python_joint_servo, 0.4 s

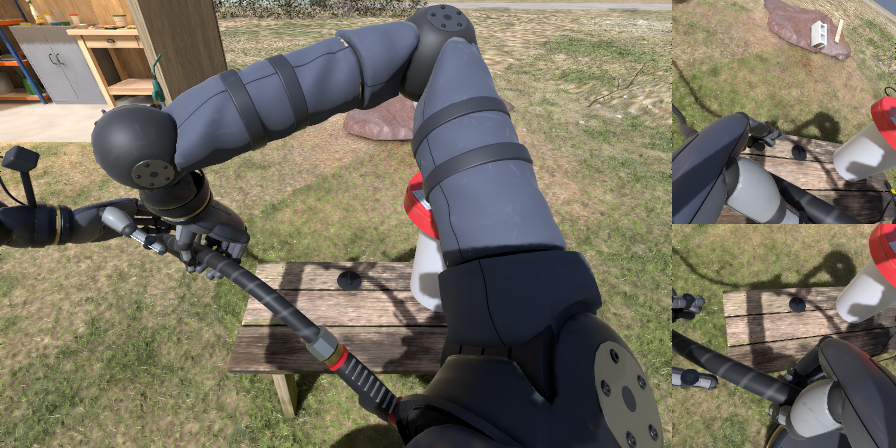R joints -52 145 69 117 -80 88 -17, 471 -127 902, 19 39 -90, 16 -92 -37, 0, tips 14 34 124, 22 53 126, 5 41 120, -12 47 122, -27 48 109. L joints 81 11 -73 58 119 -58 24, 593 -126 889, -59 -63 -51, -79 59 18, 96, tips 16 11 124, 21 -102 126, 4 -101 125, -12 -102 122, -28 -105 102. Torso joints 498. Head -45 39. Camera 113 -61 1220, 55 -55 -63, -70 -71 0
right.servo_j([-0.916, 2.537, 1.201, 2.042, -1.391, 1.541, -0.297])
right.gripper.move(0.000)
right.move_thumb(0.014, 0.034, 0.124)
right.move_index(0.022, 0.053, 0.126)
right.move_middle(0.005, 0.041, 0.120)
right.move_ring(-0.012, 0.047, 0.122)
right.move_little(-0.027, 0.048, 0.109)
left.servo_j([1.422, 0.190, -1.270, 1.016, 2.084, -1.020, 0.425])
left.gripper.move(0.096)
left.move_thumb(0.016, 0.011, 0.124)
left.move_index(0.021, -0.102, 0.126)
left.move_middle(0.004, -0.101, 0.125)
left.move_ring(-0.012, -0.102, 0.122)
left.move_little(-0.028, -0.105, 0.102)
torso.move(0.498)
head.move(-0.782, 0.680)

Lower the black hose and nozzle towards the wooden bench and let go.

right.servo_j([-0.901, 2.543, 1.206, 2.034, -1.385, 1.547, -0.272])
right.move_thumb(0.023, 0.082, 0.095)
right.move_index(0.017, 0.022, 0.110)
right.move_middle(0.005, 0.038, 0.119)
left.servo_j([1.430, 0.174, -1.266, 0.980, 2.088, -1.048, 0.406])
left.gripper.move(0.078)
left.move_thumb(0.015, -0.006, 0.127)
left.move_index(0.021, -0.095, 0.127)
left.move_middle(0.004, -0.095, 0.126)
left.move_ring(-0.012, -0.096, 0.122)
left.move_little(-0.029, -0.103, 0.103)
